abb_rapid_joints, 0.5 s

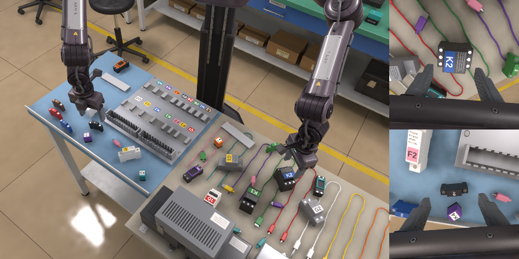R joints 87 43 -124 69 -55 10 124, 541 -355 887, 0 0 -100, 8 100 0, 74. L joints 89 37 -127 55 -57 20 -128, 584 387 916, 0 0 -100, -88 -48 0, 63. Torso joints 849. Base. Camera 1191 164 1813, -59 -11 -80, -24 97 4
T_ROB_R: MoveAbsJ [87.2,43.3,-123.7,69.0,-55.0,10.1,124.0], vmax, fine, tool0;
T_ROB_R: g_MoveTo 74.0;
T_ROB_L: MoveAbsJ [89.1,37.3,-126.8,54.5,-57.4,19.9,-128.2], vmax, fine, tool0;
T_ROB_L: g_MoveTo 63.3;
Set_torso [849.2];
Set_base [0.0,0.0,0.0];

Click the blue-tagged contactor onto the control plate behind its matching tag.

T_ROB_R: MoveAbsJ [79.9,38.8,-123.0,60.6,-50.8,10.9,123.0], vmax, fine, tool0;
T_ROB_L: MoveAbsJ [83.4,34.2,-126.9,49.0,-53.5,20.6,-128.0], vmax, fine, tool0;
